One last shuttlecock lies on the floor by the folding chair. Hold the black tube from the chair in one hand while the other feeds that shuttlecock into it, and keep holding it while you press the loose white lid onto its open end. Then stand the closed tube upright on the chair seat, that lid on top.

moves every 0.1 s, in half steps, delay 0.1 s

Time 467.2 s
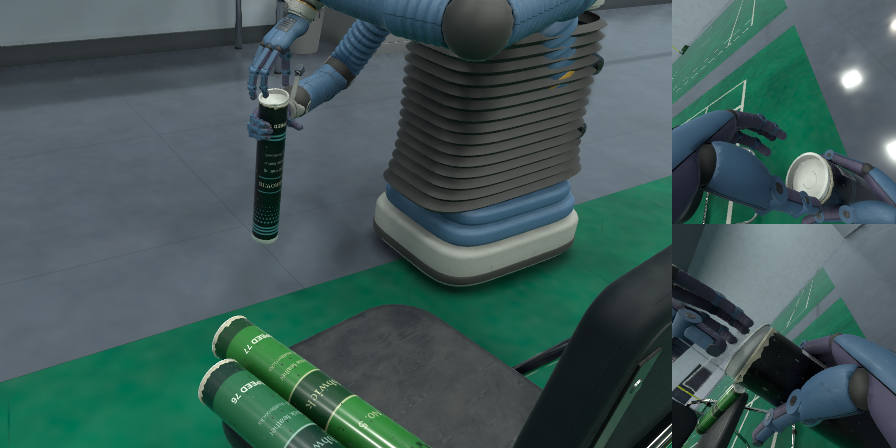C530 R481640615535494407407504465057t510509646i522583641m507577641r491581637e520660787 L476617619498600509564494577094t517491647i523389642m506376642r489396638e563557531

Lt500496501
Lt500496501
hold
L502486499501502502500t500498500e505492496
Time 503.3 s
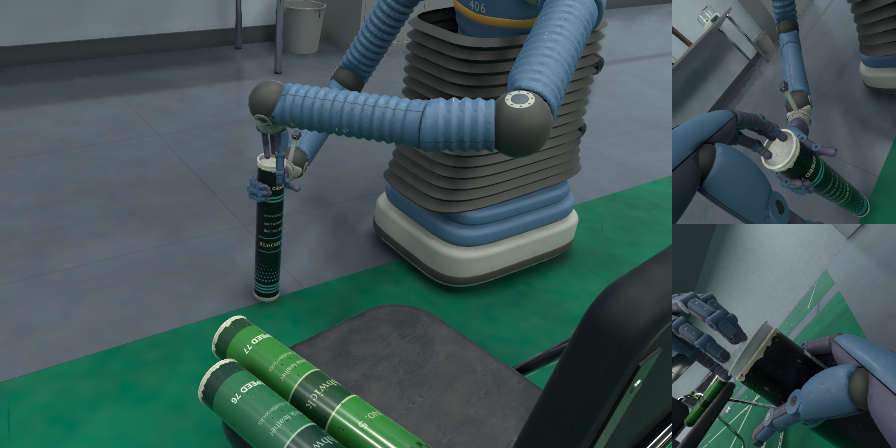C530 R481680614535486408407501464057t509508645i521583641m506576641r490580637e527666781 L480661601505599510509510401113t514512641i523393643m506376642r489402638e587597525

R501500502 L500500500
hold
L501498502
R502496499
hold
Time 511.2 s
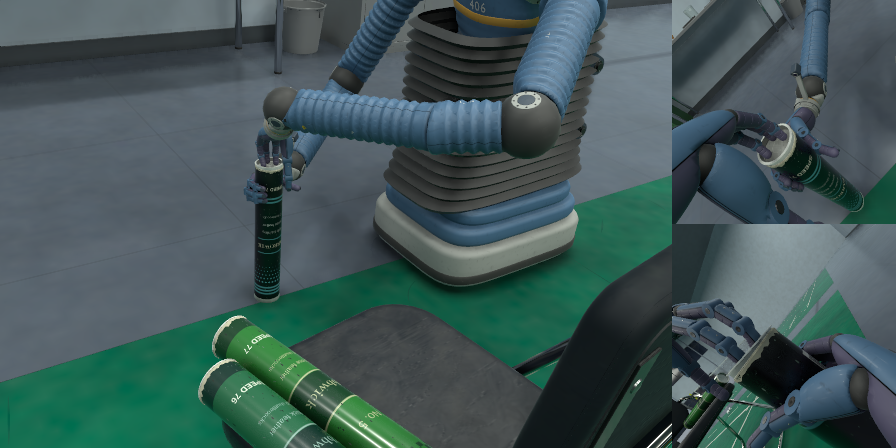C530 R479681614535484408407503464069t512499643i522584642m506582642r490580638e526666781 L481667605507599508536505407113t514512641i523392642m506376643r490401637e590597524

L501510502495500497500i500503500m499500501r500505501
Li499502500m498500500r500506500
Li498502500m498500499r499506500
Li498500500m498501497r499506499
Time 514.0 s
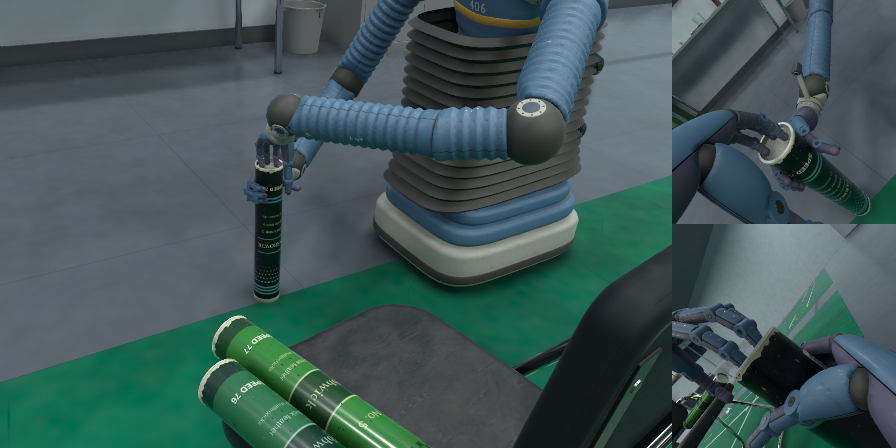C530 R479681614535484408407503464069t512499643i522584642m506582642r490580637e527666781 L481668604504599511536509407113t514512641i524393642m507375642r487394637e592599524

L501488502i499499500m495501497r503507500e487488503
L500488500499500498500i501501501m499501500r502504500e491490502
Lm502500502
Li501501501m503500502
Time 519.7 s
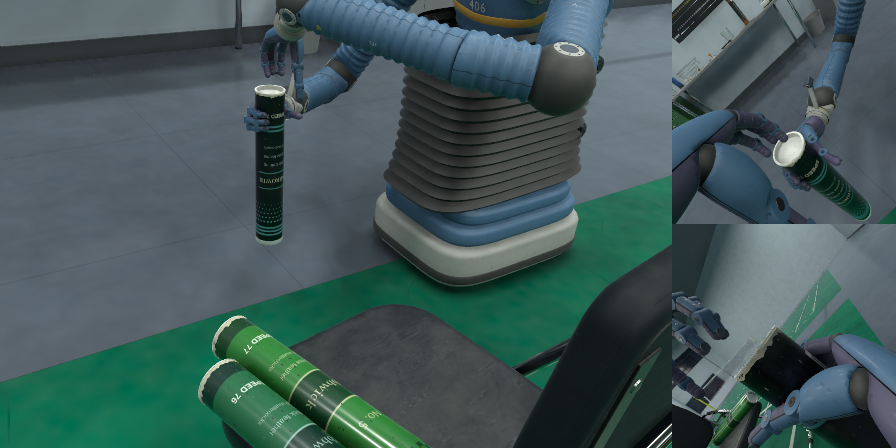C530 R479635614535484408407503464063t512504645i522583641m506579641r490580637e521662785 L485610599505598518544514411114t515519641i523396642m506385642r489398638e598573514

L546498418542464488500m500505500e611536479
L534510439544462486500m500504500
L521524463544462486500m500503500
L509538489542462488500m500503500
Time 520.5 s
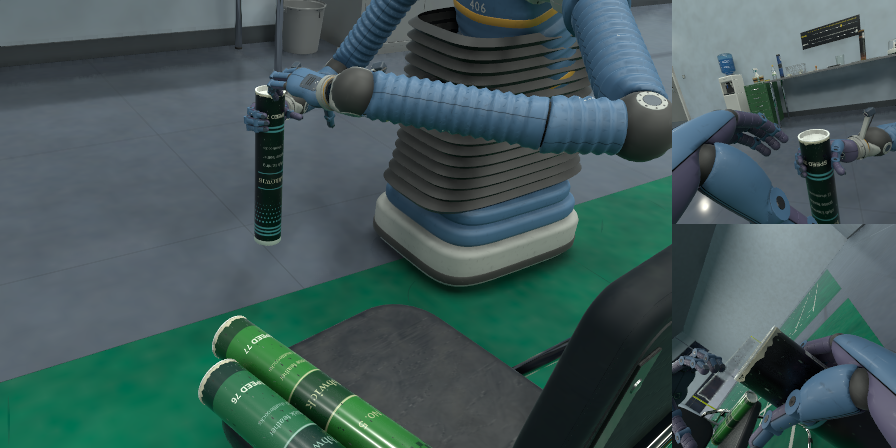C530 R479635614535484408407503464065t511502644i522584641m506580641r490581637e521662785 L494618586494568573585542468108t515520641i523397642m506396642r489397637e634591511

R500498500 L498556523543462489500
R500496500 L498554523542462488500
L498556525542462488500
R501496502 L498554528541460489500
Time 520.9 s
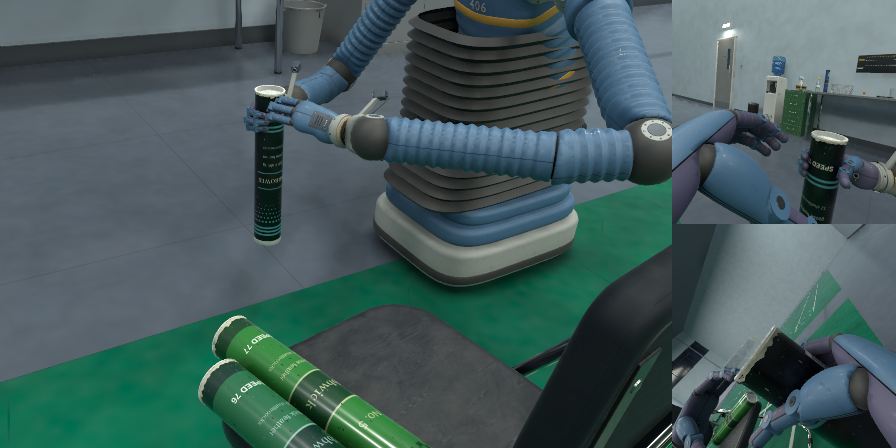C530 R479635614535484408407503464065t511502644i522584641m506580641r490581637e521661785 L492629591476544587592538506108t515520641i523397642m506397642r489397637e643604516

L498556531541462489500
L493564535541464489500
L487574543539466490500
L484584548535466491500
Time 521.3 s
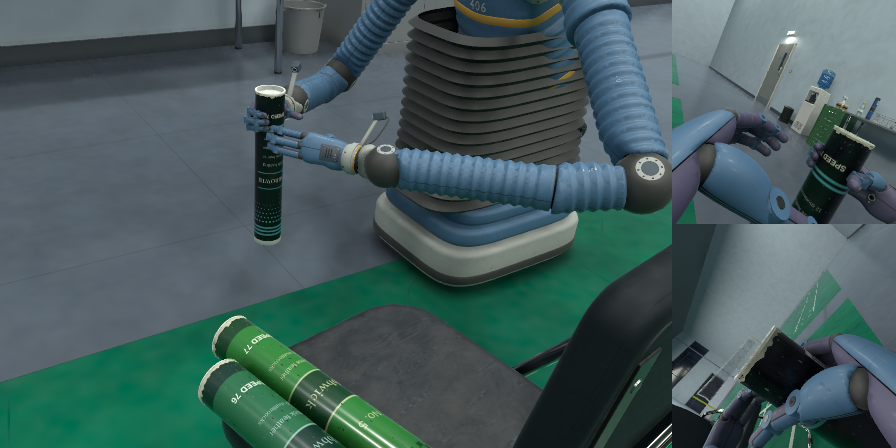C530 R479635614535484408407503464065t511502644i522584641m506580641r490581637e521661785 L490641596455520587588523541108t515520641i523397642m506397642r489397637e651626529

L480586551532470491500
L482570544523476493500
L486546530516484497500
L493520516509492498500
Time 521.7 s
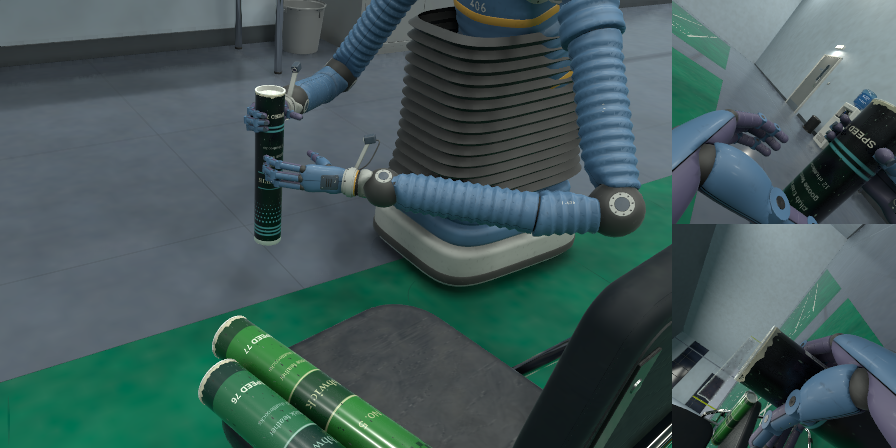C530 R479635614535484408407503464065t511502644i522584641m506580641r490581637e521662785 L485658605438505578578505562108t515520641i523397642m506397642r489397637e655652553

L498506507
L498496501500498500500
hold
hold
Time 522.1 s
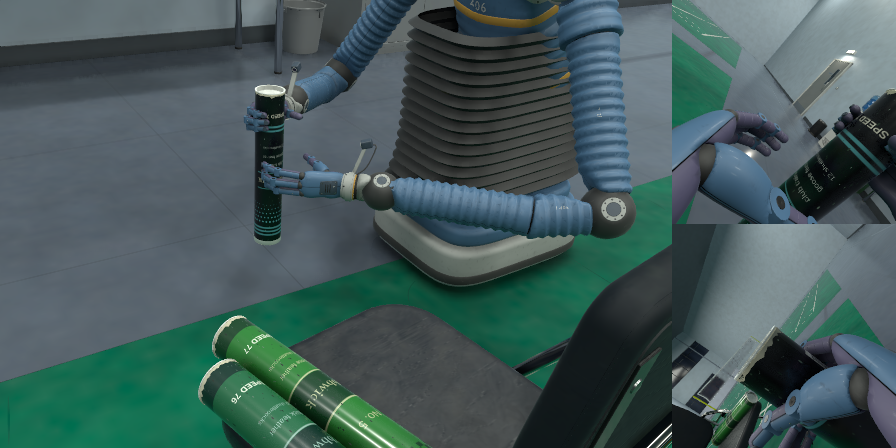C530 R479635614535484408407503464065t511502644i522584641m506580641r490581637e521661785 L484660607435502576576502565108t515520641i523397642m506397642r489397637e655657559

L495496507
L492496515
L482496526
L475496535
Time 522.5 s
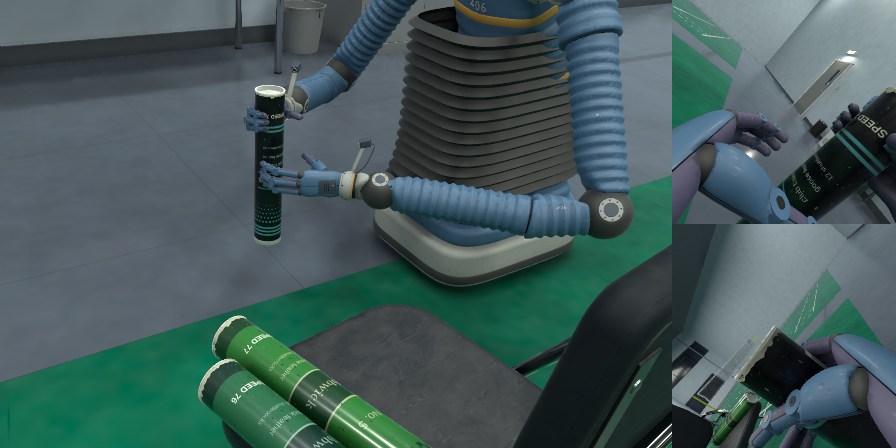C530 R479635614535484408407503464065t511502644i522584641m506580641r490581637e521661785 L483660609435502576576502565108t515520641i523397642m506397642r489397637e654657560

L470496544e458508507
L468496546e454506502
L470494544e454504505
L471496540e460506508
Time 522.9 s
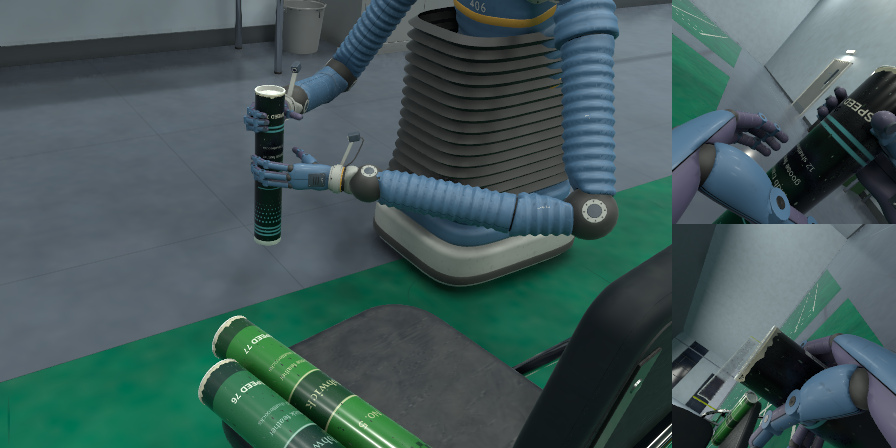C530 R479635614535484408407503464065t511502644i522584641m506580641r490581637e521662785 L476660617435502576576502565108t515520641i523397642m506397642r489397637e646659561

L476494531
L485498523
L493496511
hold
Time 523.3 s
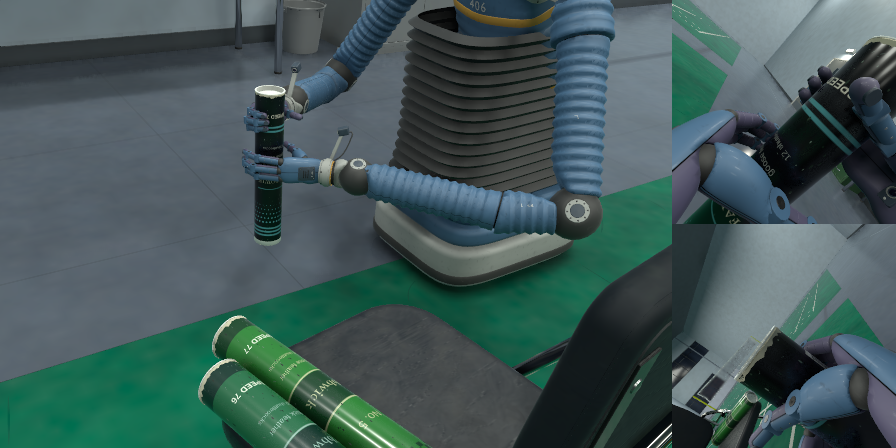C530 R479635614535484408407503464065t511502644i522584641m506580641r490581637e521661785 L471660624435502576576502565108t515520641i523397642m506397642r489397637e640660563

hold
hold
Lt500498500i500504500m500504500r500504500
Lt500496500i500506500m500505500r500506500
Lt500496499i500506500m500505500r500506500
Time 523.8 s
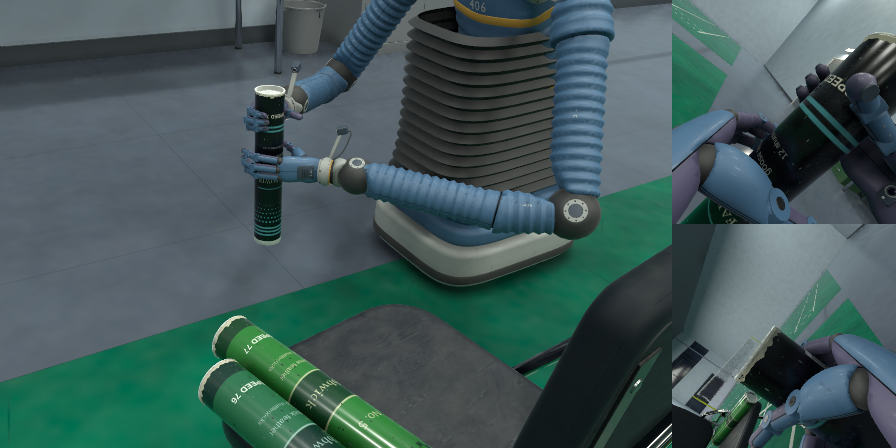C530 R479635614535484408407503464065t511502644i522584641m506580641r490581637e521661785 L471660624435502576576502565104t515518642i523399642m506399642r489399637e639660563

Lt500496499i500506500m500505500r500506500
Lt500496502i500506500m500505500r500505500
Lt500495502i500506500m500505500r500505500
Lt500493500i500506500m500505500r500505500
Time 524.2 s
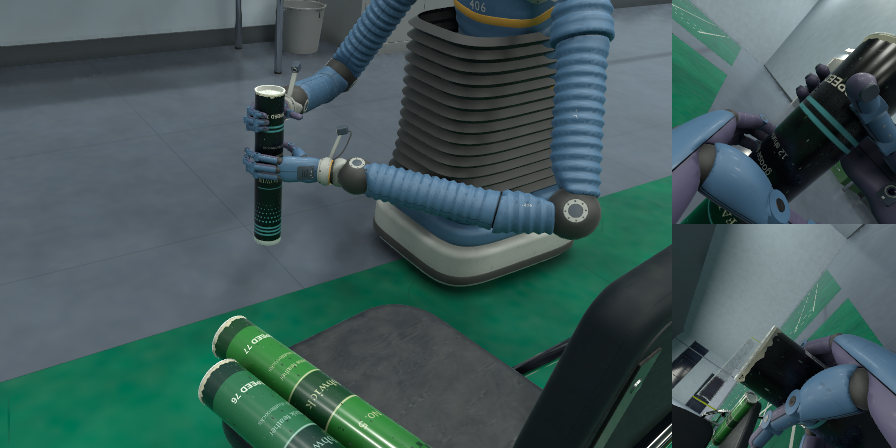C530 R479635614535484408407503464065t511502644i522584641m506580641r490581637e521661785 L471660624435502576576502565091t515513642i523407642m506406642r490407637e639660563

Li500506500m500505500r500505500
Li500506500m500505500r500505500
Li500505500m500505500r500505500
Lt500496498i500505500m500505500r500505500
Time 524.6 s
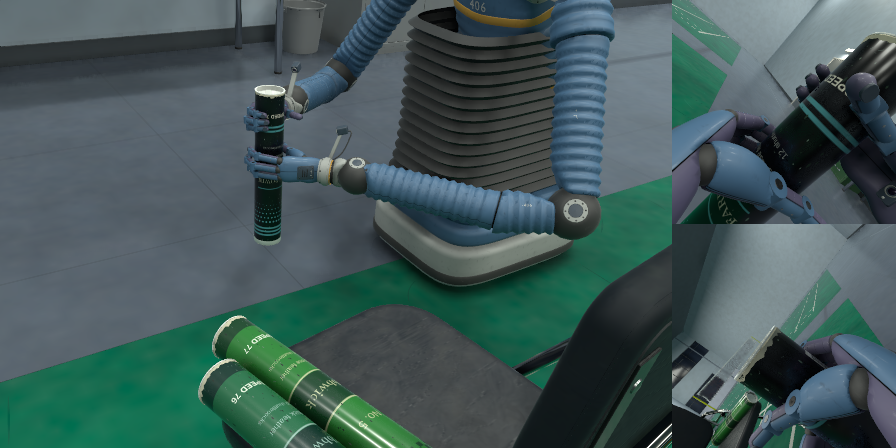C530 R479635614535484408407503464065t510502644i522584641m506580641r490581637e521661785 L471660624435502576576502565080t515509642i523415642m506412642r490413637e639660563

Rt502507502 Lt500501500i500505500m500505500r500500501
Li500500501m500505500
Li500499500m500505500
Lt500498500i500501500m501500500r500500499
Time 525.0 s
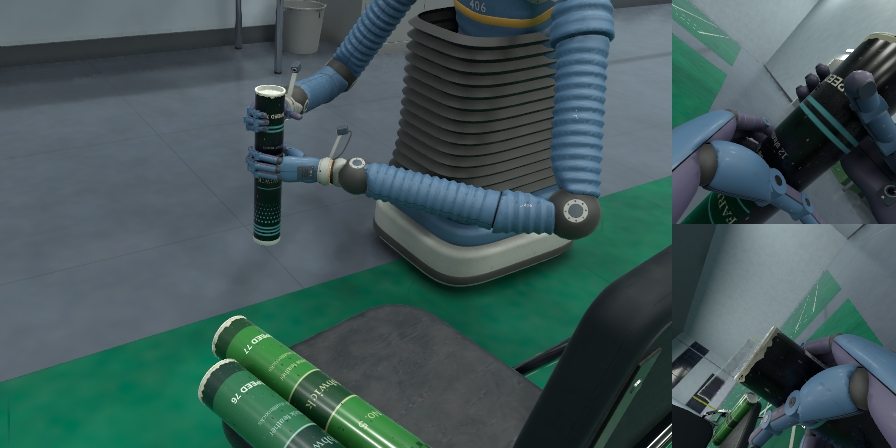C530 R479635614535484408407503464063t511503645i522584641m506580641r490581637e521661785 L471660624435502576576502565078t515510641i523417642m506418642r490413638e639660563

Lt500493502i500504500r500501499
Lt500488503i499507499m500502499
Lt500486504i499508499m499504499r500502500
Lm499505499
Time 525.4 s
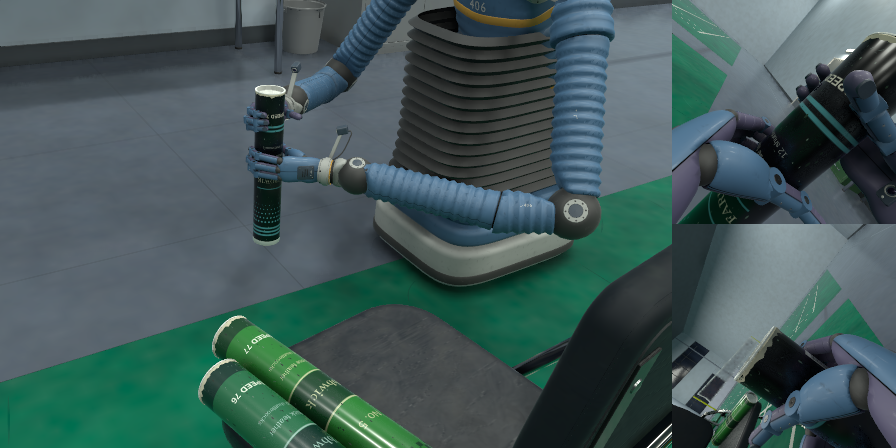C530 R479635614535484408407503464063t511504645i522583641m506580641r490581637e521661785 L471660624435502576576502565074t515507642i523418642m506418642r490414637e639660563

Lr500503500
Lt501491502i500508499
Lr500503500
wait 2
Rt500503500i500496500r500499500
Rt500501500i500499500r500499500
Rt500498501i500501500r500501500
Rm500501500
Rt501499499i500501500m500502500r500501500
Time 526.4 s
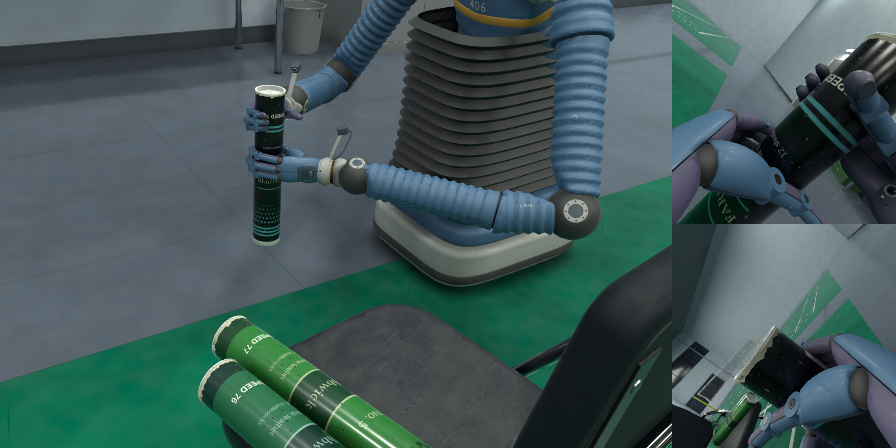C530 R479635614535484408407503464065t511502645i522585641m506580641r491582637e521661785 L471660624434502576576502565072t515505643i523418642m506418642r490415637e639660563

Ri500501500m500502500r500502500
Rt500496499i500504500m500505500r500505500
Rt501488499i500512500m500512500r500513500
Rt503477496i501517500m500517501r499517500 Lt500492501i499508499
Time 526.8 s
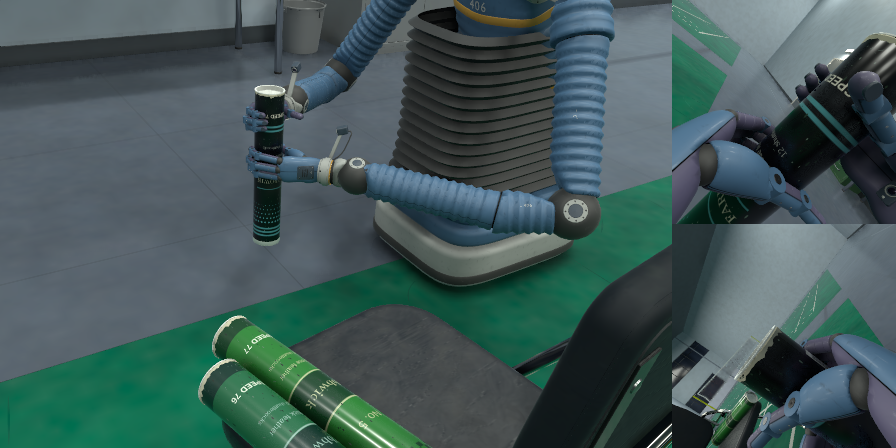C530 R479635614535484408407503464072t511499644i522589641m506584641r491586637e521661785 L471660624435502576576502565072t515505643i523418642m506418642r490415637e639660563

Rt503482497i501511501
Rt502491498i501502500
Rt501499500i500498500m500502500r500501500
Rt501501500i500498500
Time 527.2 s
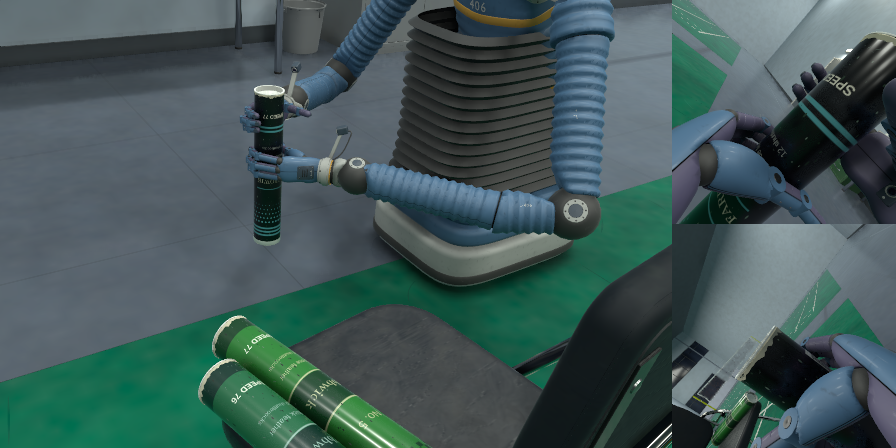C530 R479635614535484408407503464105t514480641i523601642m506599642r490601637e521661785 L471660624435502576576502565073t515507642i523418642m505418642r489415637e639660563

Rt500502500
Rt500502500
hold
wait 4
R496498514 Lt500489503i500509499
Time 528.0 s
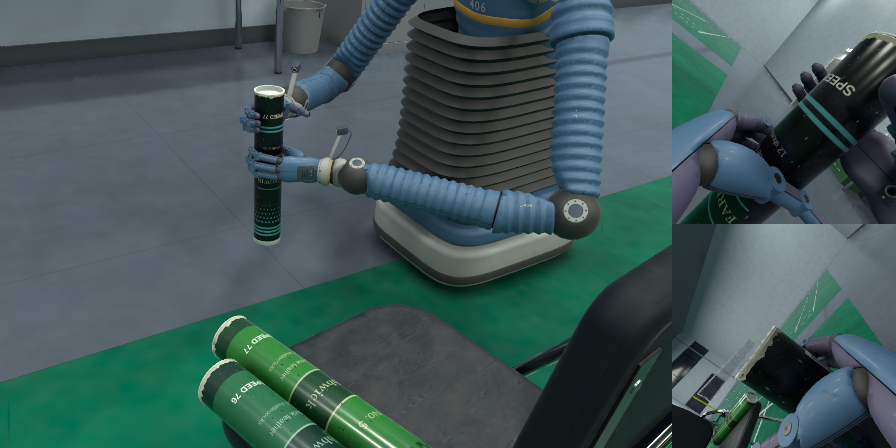C530 R479635614535484408407503464102t515483642i523600642m506600642r490601637e521661785 L471660624435502576576502565073t515507642i523418642m505418642r489415637e639660563

R491502529 Lt500486504i500510499m500505500r500503500
R483506551 L502492496m500506499
R476510568 L504488489i499511498r500504500
R471510580 L511472470t500489502
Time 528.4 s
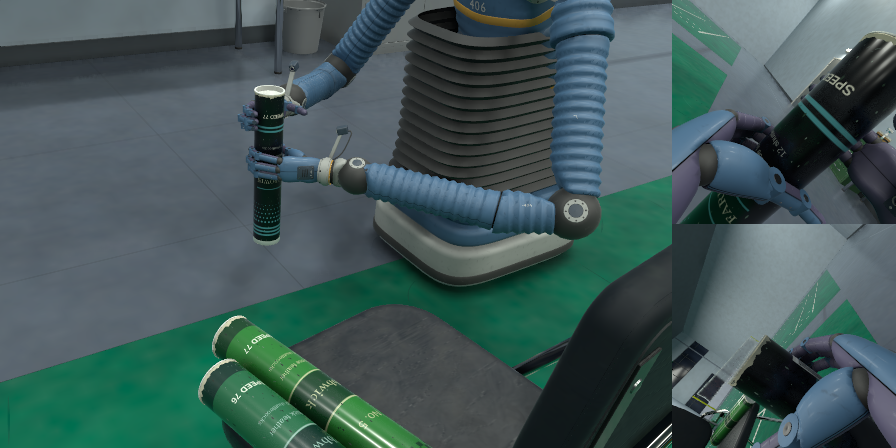C530 R477636620535484408407503464103t515483642i523600642m506600642r490601637e520658791 L471660624435502576576502565070t515504643i523418642m506418642r489415638e639660562

R471510583 L518456450500498500500
R475510572 L525440428500496500500e524444429
R480508557 L532436412500494500500e534438426
R487502537 L535436399500490500500e544444438
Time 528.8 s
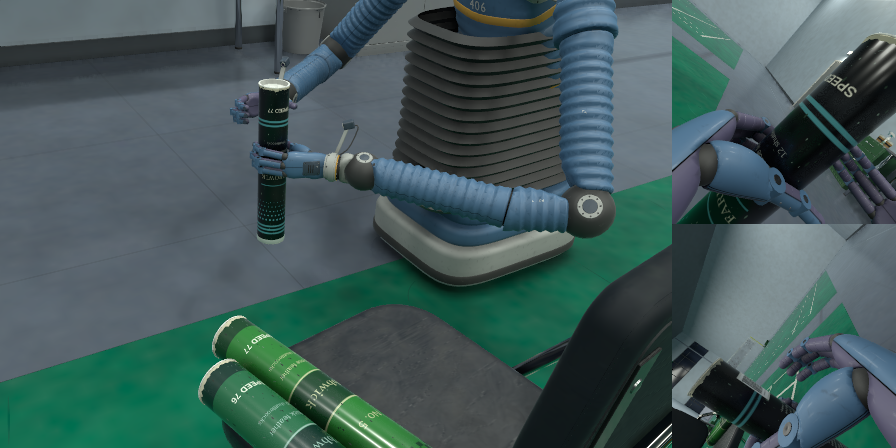C530 R471639636535484408407503464103t515483642i523600642m506600642r490601637e517648807 L475652614433502574575502567070t514504643i523419642m505419642r489416638e643652552

R494500518 L535440399501486502500e549452453
R500498506 L536442398501486502500e551454461
L536442398501486502500
L536442398501484502500
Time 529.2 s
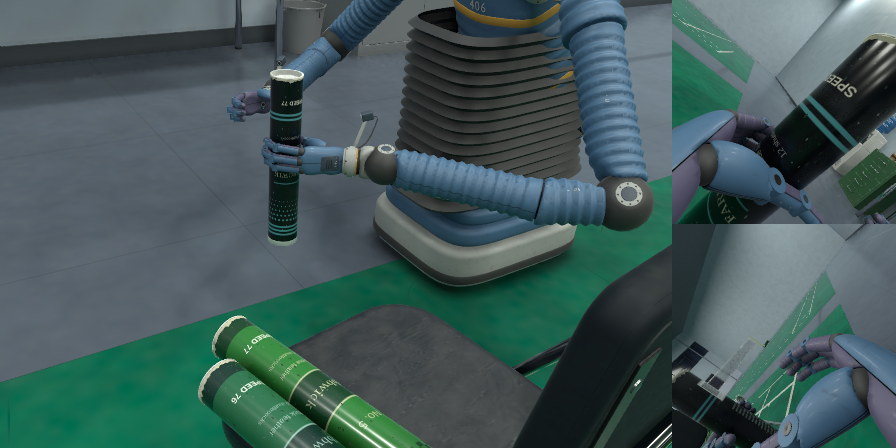C530 R469639642535484408407503464103t515483642i523600642m506600642r490601637e516644811 L482640592427502568568502573070t514504643i523419642m505419642r489416638e653640540

L535442399501484502500
R500496500 L533442398500484500500e543434458
L535442399500484500500e543432461
L535442396501484502500e543438471
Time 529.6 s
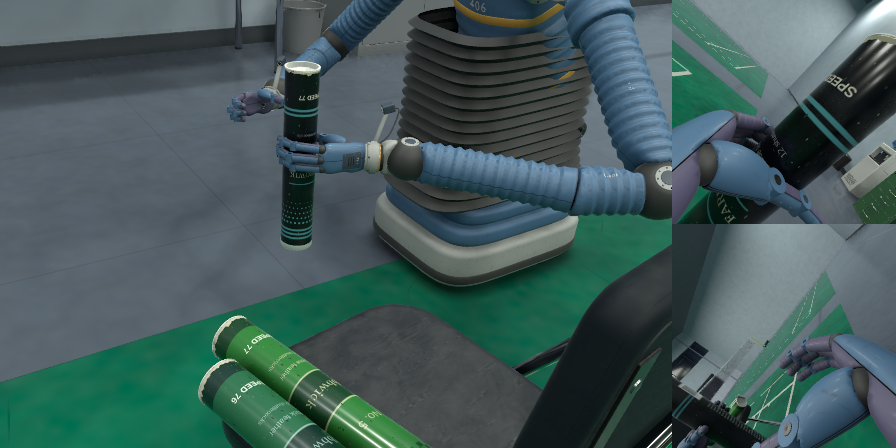C530 R469639641535484408407503464103t515483642i523600642m506600642r490601637e516644811 L489628569419501559559501581070t514504643i523419642m505419642r489416638e664627531

L535444399501484502500e543446476
L535442399500484500500e540446479
R501498502 L535444399500486500500e538444480
L535438399501486502500e537442482
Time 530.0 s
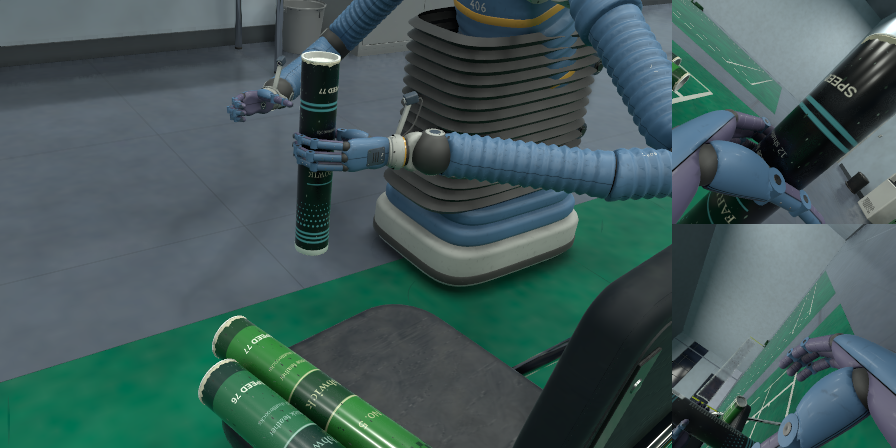C530 R469640641535484408407503464103t515483642i523600642m506600642r490601637e516644811 L497617546413501549549501587070t514504643i523419642m505419642r489416638e675613525

L533442400501484502500e534444484
L533444400500484500500e531444487
L535442399500484500500
L535444399500482500500
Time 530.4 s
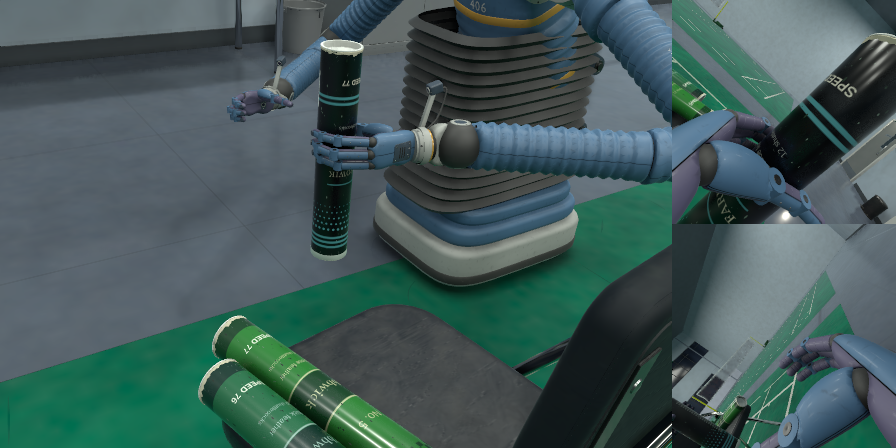C530 R469639641535484408407503464103t515483642i523600642m506600642r490601637e516644812 L504605524408500540540501592070t514504643i523419642m505419642r489416638e683599522

L535448399500482500500
L535458396500478500500
L536470395500474500500
L535484393500468500500
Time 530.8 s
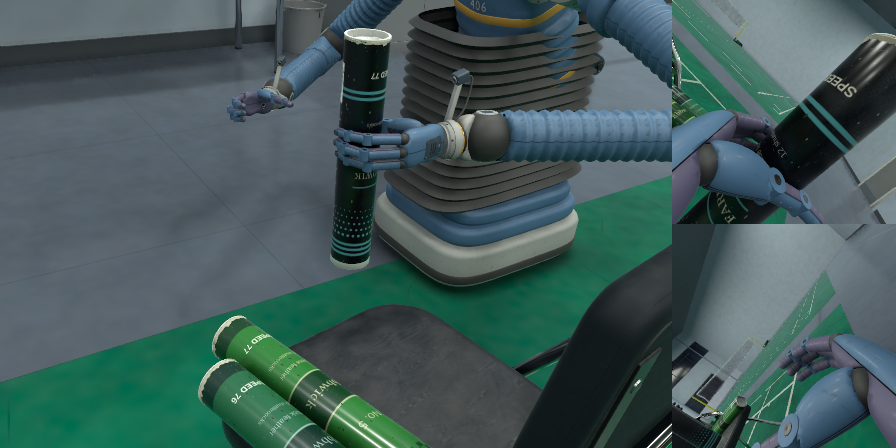C530 R469639641535484408407503464103t515483642i523600642m506600642r490601637e516644811 L512595501404500527527500596070t514504643i523419642m505419642r489416638e689586520

L535492393498466501500
L537498392498464501500
L535500393500462500500
L534498392500462500500
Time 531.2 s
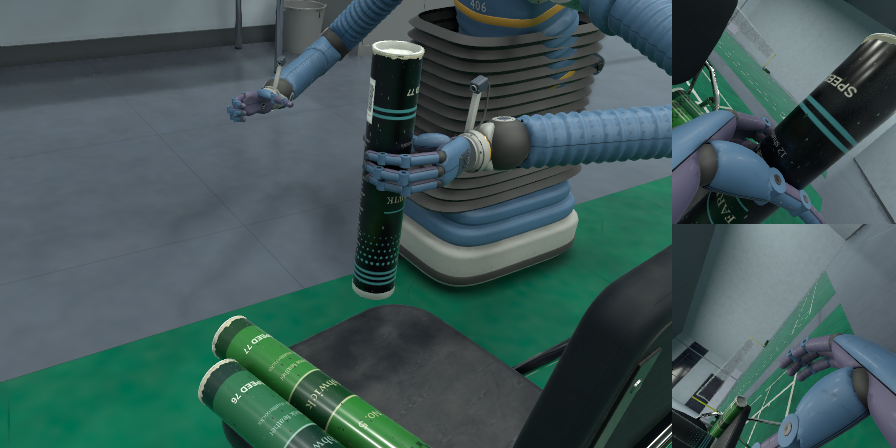C530 R469640641535484408407503464103t515483642i523600642m506600642r490601637e516644811 L519593476400500503503501600070t514504643i523419642m505419642r489416638e691582519

L532502393500464500500
L532512402500470500500
L526522414500478500500
L520526438500486500500
